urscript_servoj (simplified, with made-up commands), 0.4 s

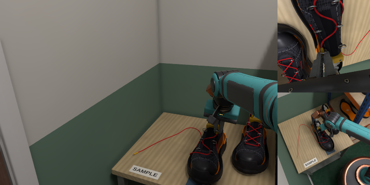R joints -36 -6 108 -2 56 25, 564 355 135, 31 19 -93, -22 97 13, 5. Camera -238 77 615, 73 59 -36, 61 -79 -7
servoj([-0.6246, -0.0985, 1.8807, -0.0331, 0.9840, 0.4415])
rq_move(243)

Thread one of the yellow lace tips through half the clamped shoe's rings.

servoj([-0.6364, -0.1186, 1.9032, -0.0686, 0.9213, 0.4713])
rq_move(254)
